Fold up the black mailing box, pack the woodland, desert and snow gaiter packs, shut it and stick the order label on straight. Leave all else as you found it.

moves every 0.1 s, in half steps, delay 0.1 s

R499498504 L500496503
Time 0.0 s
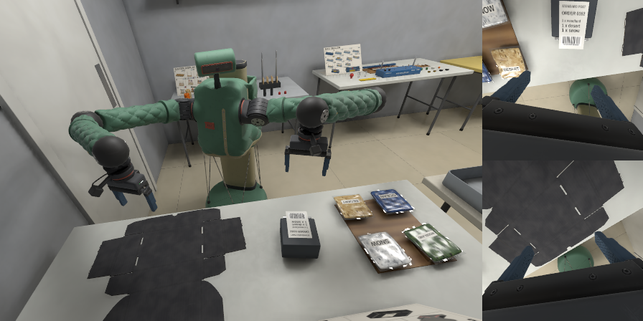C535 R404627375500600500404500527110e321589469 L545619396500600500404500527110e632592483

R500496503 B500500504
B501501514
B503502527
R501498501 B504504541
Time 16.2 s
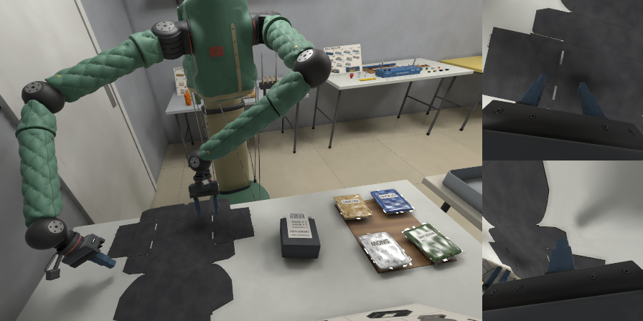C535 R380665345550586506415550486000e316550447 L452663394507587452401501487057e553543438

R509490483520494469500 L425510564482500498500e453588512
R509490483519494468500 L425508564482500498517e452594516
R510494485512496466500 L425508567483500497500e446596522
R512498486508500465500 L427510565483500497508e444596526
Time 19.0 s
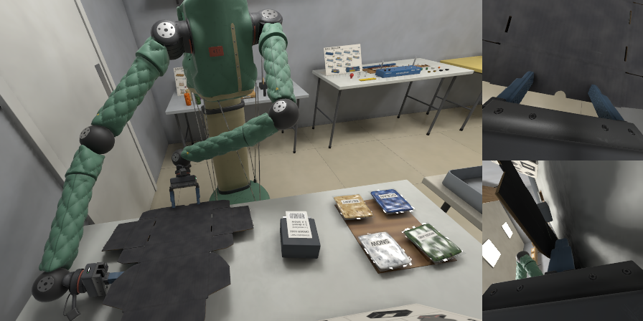C535 R402666337595525521475597497000e349593440 L424674417509571430401500487099e534586450

L509450438482500498500e493464482
L513456415480500497500e492466483
L513474407480500497500e487478490
L514496411482500498500e489504503
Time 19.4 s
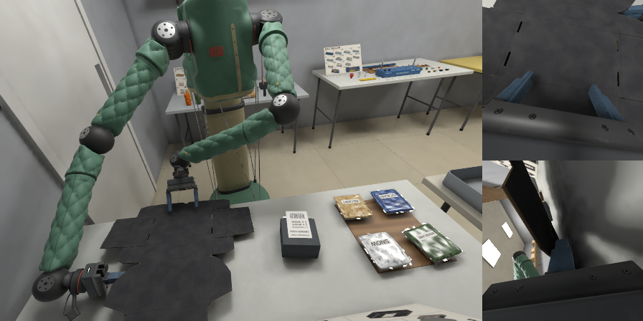C535 R402666337595525521475597497000e349593440 L426666402510562422401500487099e534579447

L511510428484502498500e494536517
L508522459e493546521
L504528490497500500500e487534515
L501530501
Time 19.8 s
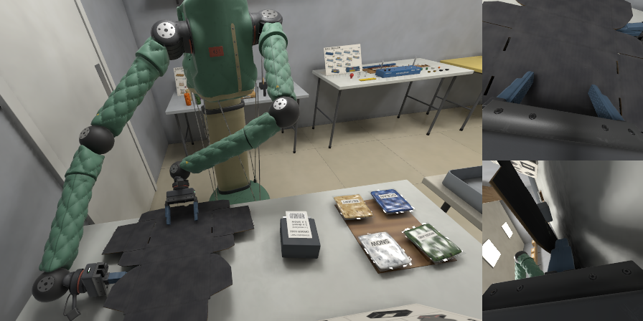C535 R402666337594525521475597497000e349593440 L427670389511555417401500488099e534583449

L501528504
L501522504
hold
hold
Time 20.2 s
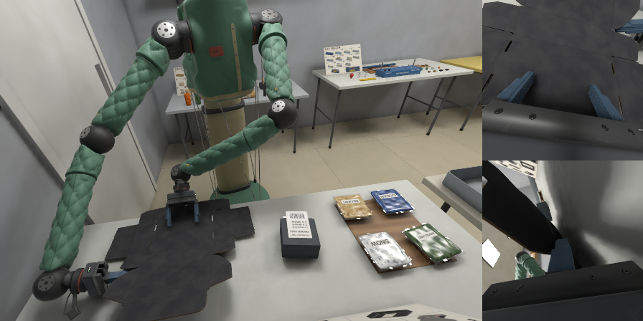C535 R402666337594526521474597497000e349593440 L427672390511553416401500487099e533586450

hold
hold
hold
hold
R506484509504488507500
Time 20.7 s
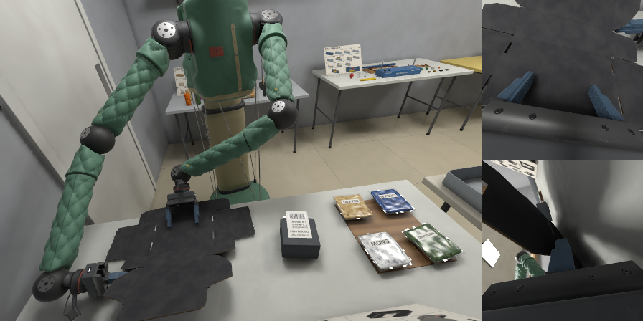C535 R402666337594526521474597497000e349593440 L427673389511553416401500487099e533586450

R511478514507474516500
R518472516510466519500
R517474517510466519500
R518472519510466519500
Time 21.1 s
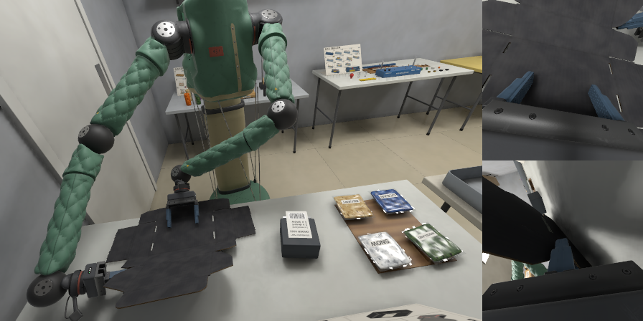C535 R404663338588532536467594496000e353589434 L427673389511553416401500487099e533586450

R515472521508468520500
R514468529504478521500 L501512504
R508466540500492523500e459472506
R502466548498500524500
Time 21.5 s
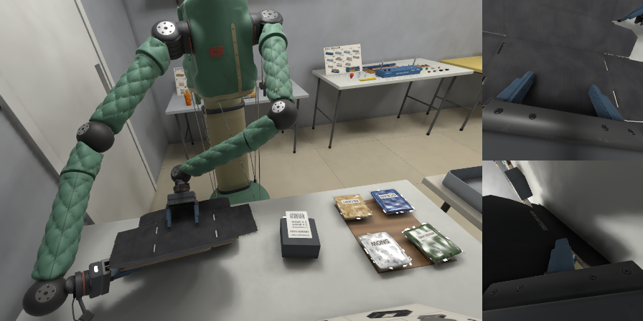C535 R407658342573542554455589493000e356584430 L427673389511553416401500487099e533586450

R502466559493508521500
R497472575488514517500
R494486583483518511500
R493508585480522508500e405472575
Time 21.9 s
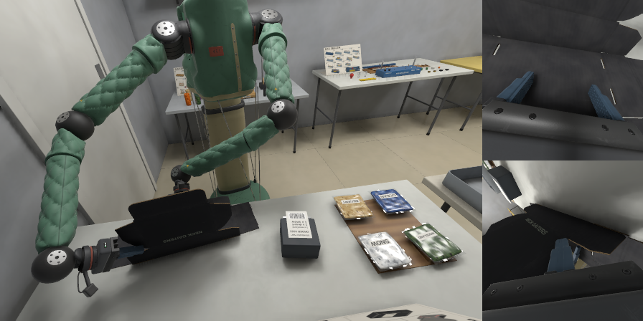C535 R407652354568555548441580491000e333576441 L427673389511553416401500487099e533586451

R495526572483520514500e433474557
R496536557485516522500e458478535
R502536537487510529500
R501536527487506535500
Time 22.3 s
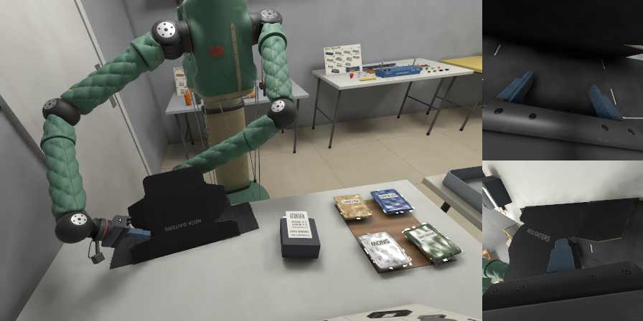C535 R406656368566568530431572489000e316568454 L427673389511553416401500487099e533586451

R503528517488504537500
R504524516488504537500
R504524516488504537500
R505528517488504537500
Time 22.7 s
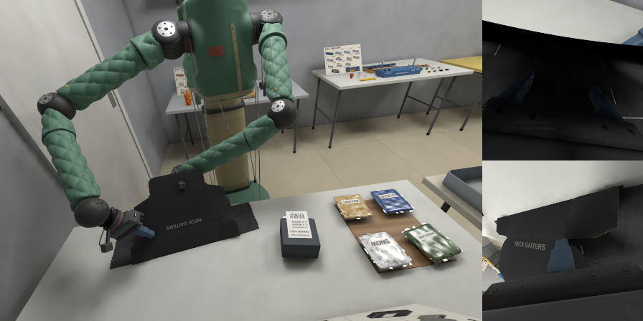C535 R406662371547586520414550486000e313563455 L427673389511553416401500487099e533586451

R508532520487504535500
R511536523488504534500 L503510506503500500475
R511534523494502523500 L499496531503502494500
L495478561503506486473e492488494
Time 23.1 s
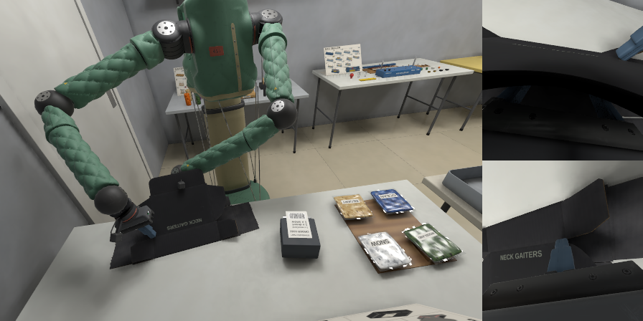C535 R406664372523597509404524485000e314561453 L427673390511553416401500487092e533586451

L493472576502510476500e492500500
L495474569501512469490e491514508
R503522509500500500500 L497484569499512465500e493530515
L496482565499514465492e488526514
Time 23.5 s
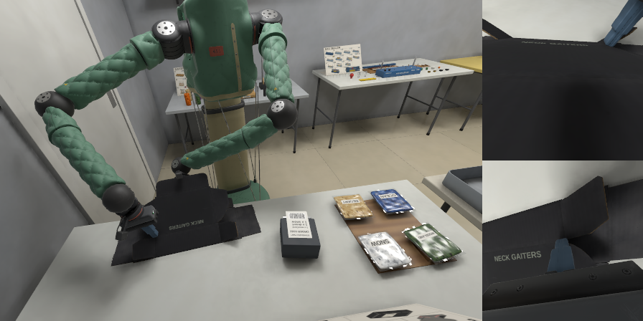C535 R407665374519598509403520485000e315561452 L426669403514552415401516494055e533587451

L499486559498512466500e487522513
L501488555498512466496e486522514
R504518507 L503494547499514465500e490526515
L507496533498514466500e494524514
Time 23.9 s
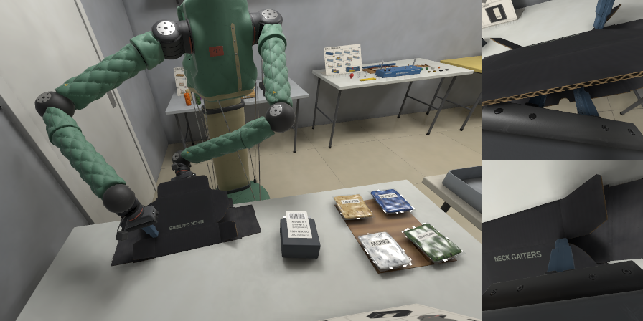C535 R407665374519598509403520485000e315562452 L426667415518546413409540503043e531591454

L509500527498512466500e494524514
L511502523498512466500e496524515
L511504517498512466500e498522516
L512506516498514466497e500520514
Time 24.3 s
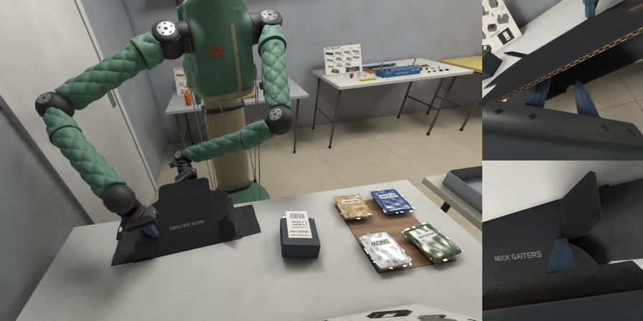C535 R407666374519598509403520485000e315562452 L427667421520540411423562511043e532596456

L514506514498514466500e501520513
L514506512498514466500e504520513
L513506510498512466500e504518513
L514506509498512466500e504518513
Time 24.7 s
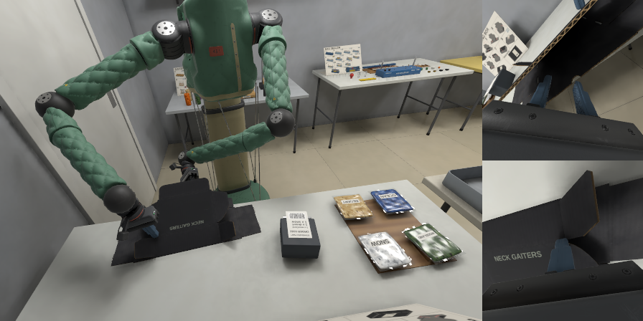C535 R407666374519598509403520485000e315562452 L430669424520534408442580517040e533600459

L515506510498514466500e507518513
L514506509498514466500e510516513
L513506510498512466500e507516513
L514508512498512466500e510516513
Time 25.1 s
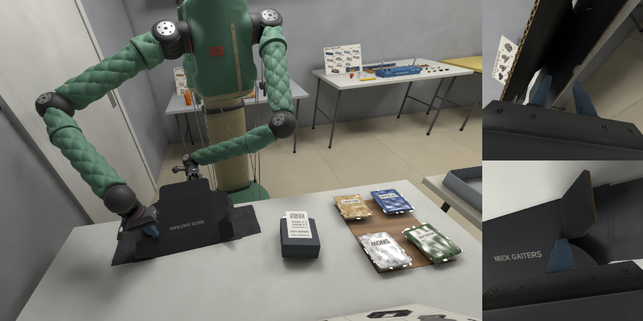C535 R407666374519598509403520485000e315562452 L433670425519527406467592520040e536603462

L514508512498514466500e513516513
L514506509499514467500e514514512
L508504506498508477500e508510509
hold
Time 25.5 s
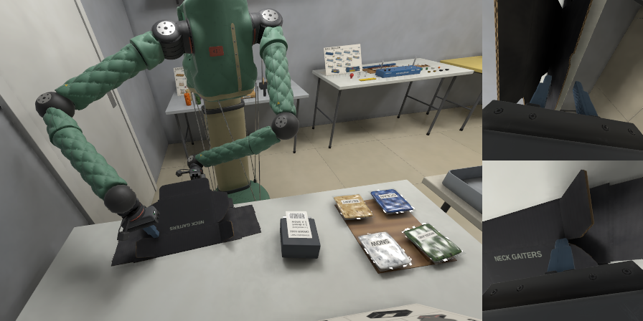C535 R407666374519598509403520485000e315562452 L435672427516522404493598521040e539606464

L501498501
L501498501500500500500
hold
hold
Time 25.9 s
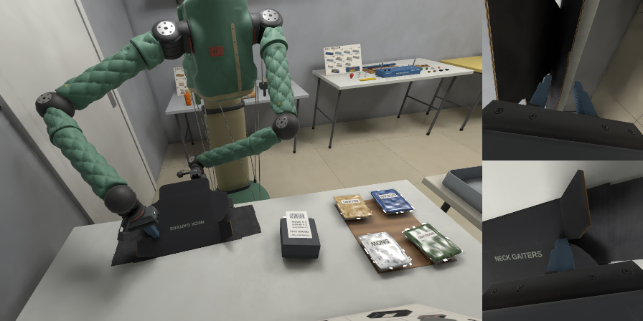C535 R407667374519598509403520485000e315562452 L436673427516520403497598520040e539607465

hold
hold
hold
hold
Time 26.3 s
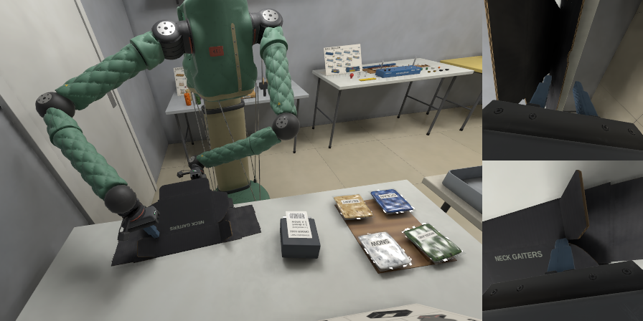C535 R407667375519598509403520485000e315562452 L436673427516520403497598520040e540607465

hold
hold
hold
hold
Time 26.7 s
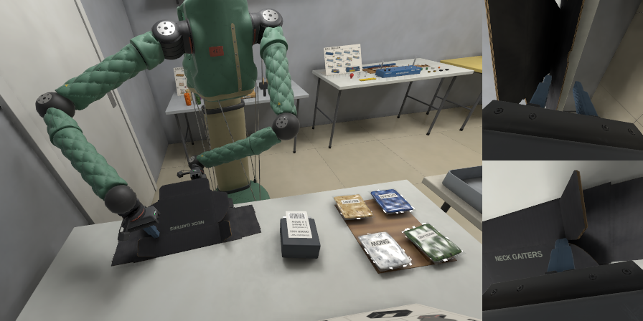C535 R407667375519598509403520485000e315562452 L436673427516520403497598520040e540607465

hold
hold
hold
L512500483500498500500e511514511
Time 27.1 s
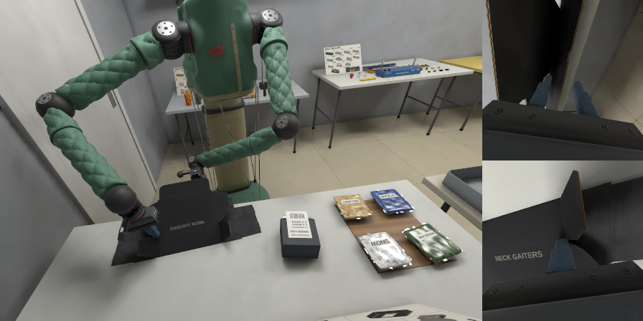C535 R407667375519598509403520485000e315562452 L436673427516520403497598520040e540607465

L522506462500496500500e522524523
L529510452500494500500
L525508457500494500500
L516504473
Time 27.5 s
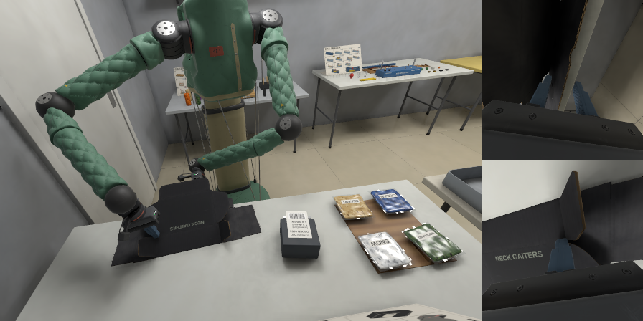C535 R407667375519598509403520485000e315562452 L439674421518521404497598520040e543610468

hold
L500496503499500501500
L500496503499500501460
hold
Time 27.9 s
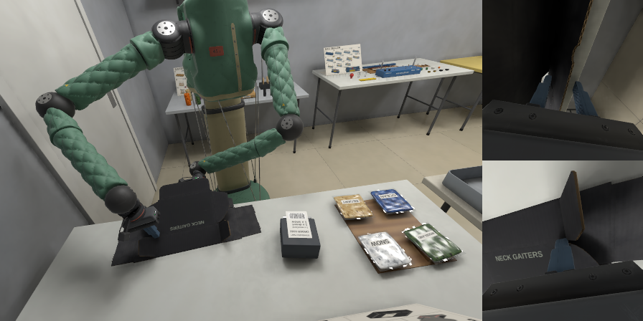C535 R407667375519598509403520485000e315562452 L441675417520521404496598520040e544610468

L501498501
hold
hold
hold
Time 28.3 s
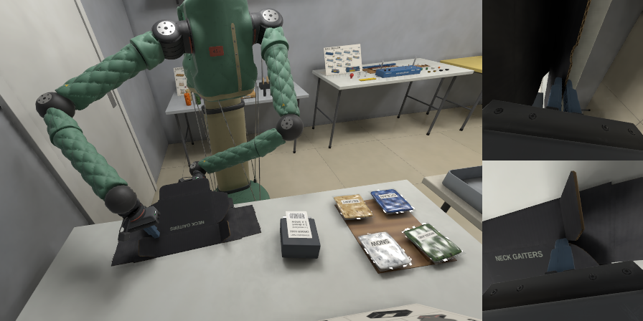C535 R407667375519598509403520485000e315562452 L441675417520520404496598519005e544610468

hold
L501498501
L501494501500500500500
L501492501499500499500
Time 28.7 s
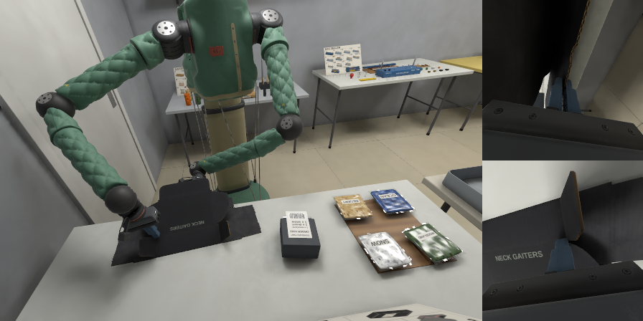C535 R407667375519598509403520485000e315562452 L441675417520519404496598518004e544610468

R503502500500500497500 L501492501499500499500
R516496493503496492500
R527490485507492482500
R530486482509492475500
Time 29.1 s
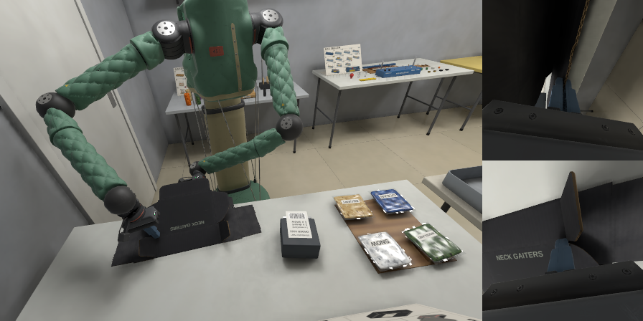C535 R408667374521597510404523484000e316563452 L441674417521517404497599517002e544610467

R523484486512492472500
R511484489513494471500e514516492
R502484490513496468500
R497482486513496465500
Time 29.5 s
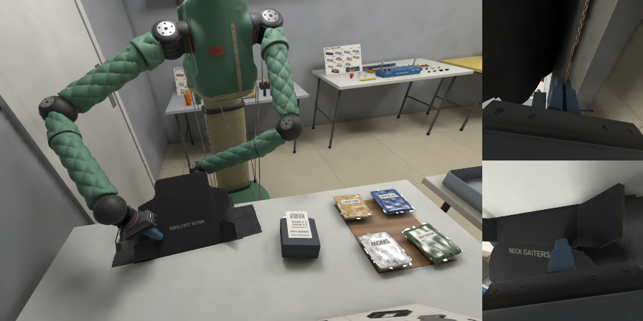C535 R413664370539590520411543482000e318565450 L441673417521517404497599517002e544610467

R499482484513496465500
R500480480512496466500 L501498501
R500480477513494468500 L501498501503500500500
R503484475513492476500 L501492499514500503500
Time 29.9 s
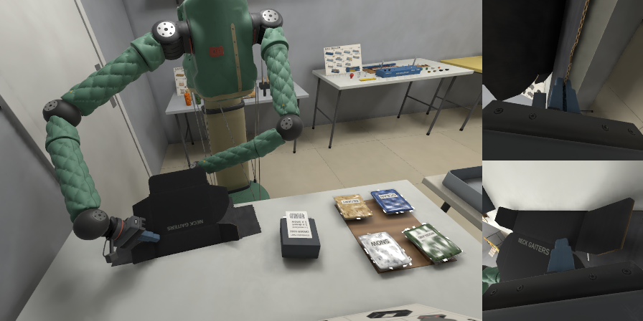C535 R412661366559575530426565484000e319570451 L441673417520517403497599516002e544610467

R507490476513490485500 L503486497528500506500e520488495
R509492478513490490500 L503484497535500508500e524486493
R506494477513488493500 L503486497538500508500e524488496
R503500477510488496500 L503488497538500508500e523492498
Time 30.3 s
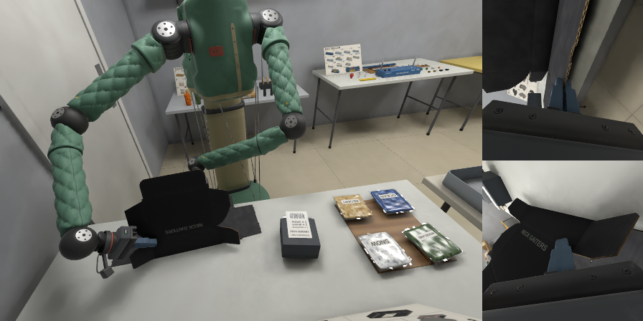C535 R413659361567562541436576487000e328575446 L441671416519532407494595532002e548607466

R502502476508488500500 L501486496537498506500e520492497
R499506479507490504500 L501486496538498508500e518492496
R495506480503494506500 L503486494538500508500
R490508481498498507500 L504486493537500506500
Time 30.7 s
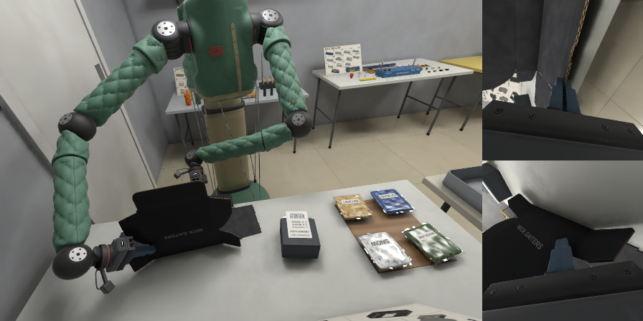C535 R413660355563559551438578487000e338578438 L441669415517556419489583555003e554605466

R488508481496502507500 L503488492535500508500
R482514481489512503500 L504488490537500506500
R478520480482522498500 L503488492537498506500
R473522478477526497500 L503490492537498506500e502490493
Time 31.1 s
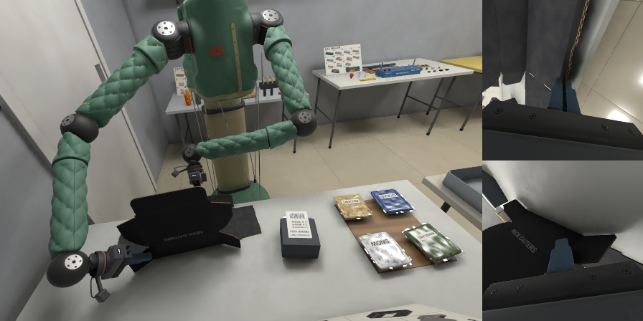C535 R410663350563562547435575486000e340579437 L442666412513576436485565574003e558604465

R475522480477526497500 L503492492537500506500
R475522477477526497500e486510520 L506492489537500506500
R479520478479524495500 L504494490537498506500
R487510487486516497500 L506494489537498506500
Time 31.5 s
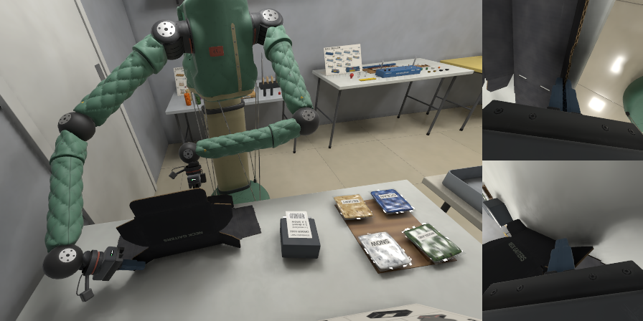C535 R405668345571566524435574487000e332579444 L442665410509590458482543588003e560602465

R494502497 L504496490534500506500
L504498493521500505500
hold
hold
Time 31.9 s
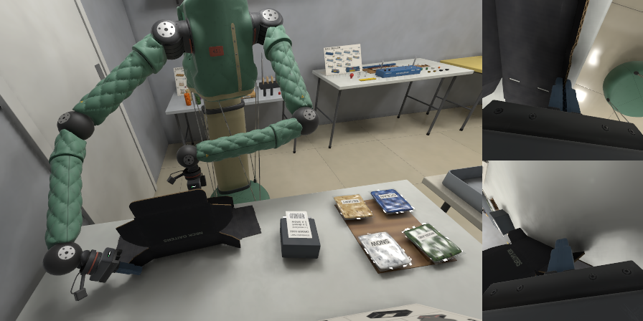C535 R403670343573567515435575487000e330580446 L443664407504598479480522596003e559602464

L501500504
hold
hold
Re520520495
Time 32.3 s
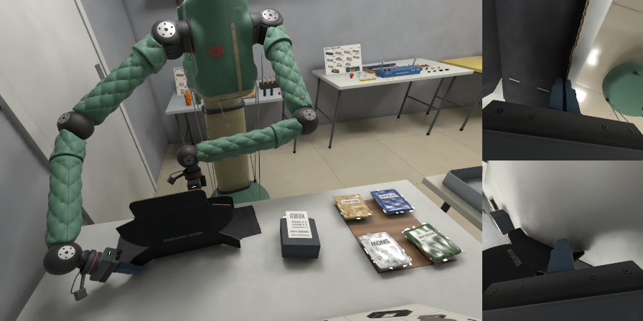C535 R403670343573567515435575487000e330580446 L443664407504598479480522596002e559602464

Re524538502
Re528552509
Re534558512
Re537558512
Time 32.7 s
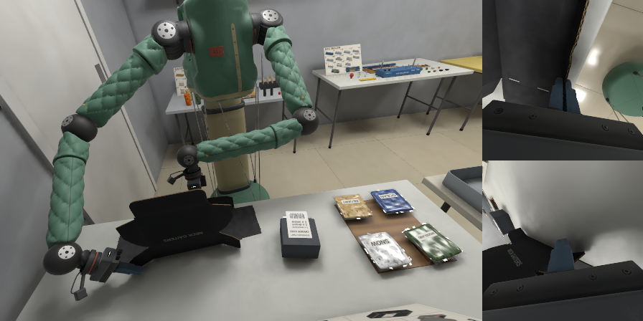C535 R403670343573567515435575487000e331585449 L443664407504598479480522596002e559602464

Re541558511
Re542558509
Re545558509
Re549558508
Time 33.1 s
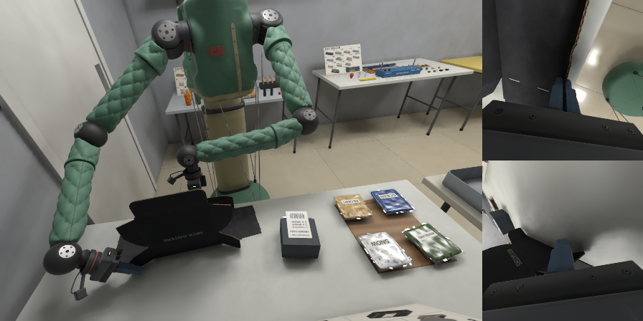C535 R403670343573567515435575487000e335596454 L443664408504598479480522596002e559602464

Re554554507
Re557552504
R503496503e561552502
Re562550501
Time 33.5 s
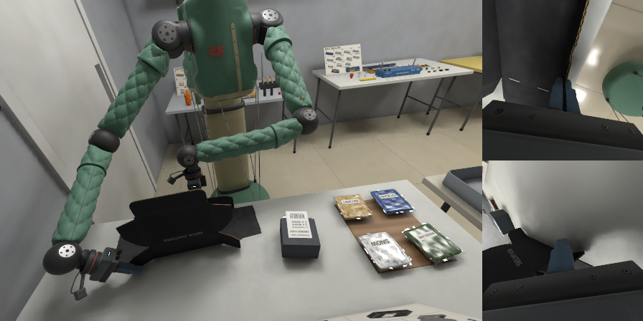C535 R403670343573567515435575487000e342607458 L443664408504598479480522596002e559602464

Re564544497
Re568542495
Re571540493
Re574536490
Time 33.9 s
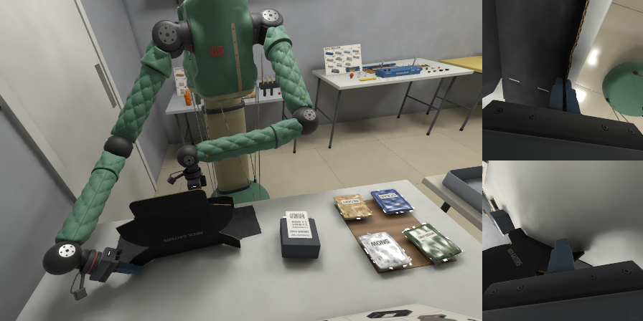C535 R403670343573567515435575487000e352617461 L443664408504598479480522596002e559602464

Re574530487
Re575524486
Re577522481
Re577518479
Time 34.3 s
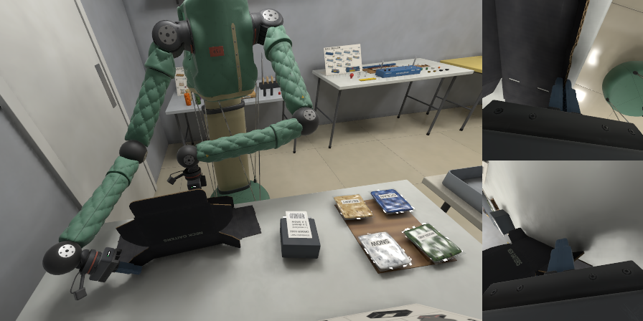C535 R402670343573566515435575487000e366626462 L443664408504598479480522596002e559602464

Re575512477
Re573506474
Re550498477
hold
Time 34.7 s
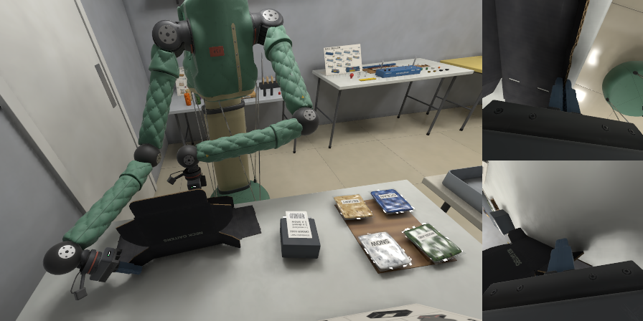C535 R402670343573566515435575487000e381631461 L443664408504598479480522596002e559602464

hold
hold
R471494528494504500500e454502525
R445492556489510503500e413516571
